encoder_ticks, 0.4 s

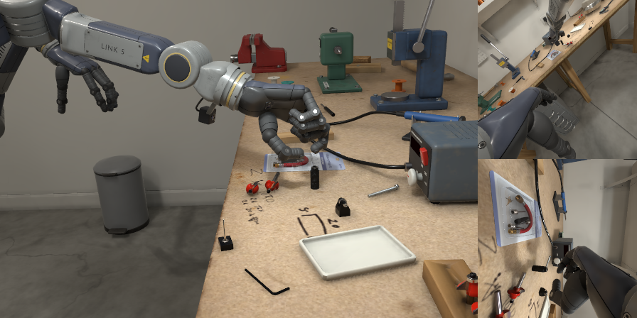R joints 4 106 118 62 -119 -11 -55, 594 -638 57, -13 -74 -67, 95 -28 12, 4, tips 17 33 106, 18 61 108, 6 43 74, -10 40 66, -21 39 60. L joints -5 62 -28 88 47 -99 -2, 485 -80 74, -3 -8 -100, -51 86 -6, 96, tips 15 12 123, 21 -106 124, 4 -106 125, -13 -107 122, -28 -104 102. Torso joints 474. Camera 106 -1069 298, 59 73 -35, 76 -65 -7
2091,3250,3389,2751,699,1917,1421,4,17,33,106,18,61,108,6,43,74,-10,40,66,-21,39,60,1988,2749,1727,3046,2586,922,2021,96,15,12,123,21,-106,124,4,-106,125,-13,-107,122,-28,-104,102,474

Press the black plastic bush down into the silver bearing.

1995,3284,3274,2786,683,1821,1483,17,17,23,106,17,71,107,6,43,74,-10,40,65,-21,39,60,1988,2749,1727,3046,2586,922,2021,96,15,12,123,21,-106,124,4,-106,125,-13,-107,122,-28,-104,102,474
